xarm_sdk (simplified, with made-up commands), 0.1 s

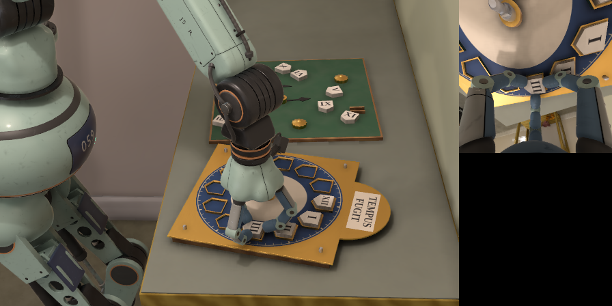R 460 -298 23, -1 0 -100, 60 -80 -1, 27, tips 0 -23 133, 19 10 132, -18 10 132. Base. Camera 597 -1147 781, -16 80 -57, 99 16 -5
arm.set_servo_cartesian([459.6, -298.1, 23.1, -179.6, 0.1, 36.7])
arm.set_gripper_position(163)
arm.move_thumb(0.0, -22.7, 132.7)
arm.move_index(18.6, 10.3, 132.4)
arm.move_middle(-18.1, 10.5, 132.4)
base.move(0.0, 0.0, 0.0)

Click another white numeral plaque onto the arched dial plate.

arm.set_servo_cartesian([459.1, -298.3, 22.2, -179.5, 0.3, 36.6])
arm.set_gripper_position(75)
arm.move_thumb(0.0, -20.7, 131.7)
arm.move_index(16.6, 9.3, 131.3)
arm.move_middle(-16.1, 9.5, 131.4)
base.move(-0.1, 0.2, 0.0)
